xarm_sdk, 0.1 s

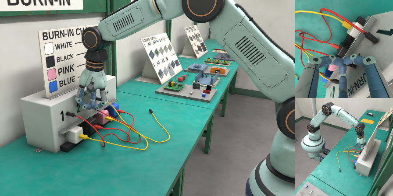R 562 -217 895, 15 -6 -99, 90 -39 16, 2, tips 0 -10 131, 8 2 135, -8 2 134. Base. Camera 351 603 1254, 1 -93 -36, -100 -2 3
arm.set_servo_cartesian([562.3, -217.4, 894.8, 170.7, -0.2, 66.5])
arm.set_gripper_position(11)
arm.move_thumb(0.0, -10.3, 130.7)
arm.move_index(7.6, 1.9, 134.5)
arm.move_middle(-8.5, 1.9, 134.5)
base.move(0.0, 0.0, 0.0)

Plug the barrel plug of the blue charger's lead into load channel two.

arm.set_servo_cartesian([560.5, -216.7, 895.7, 170.6, -0.2, 66.5])
arm.set_gripper_position(130)
arm.move_thumb(0.0, -21.3, 132.7)
arm.move_index(18.6, 10.9, 132.5)
arm.move_middle(-18.5, 10.9, 132.5)
base.move(0.2, -0.1, 0.0)
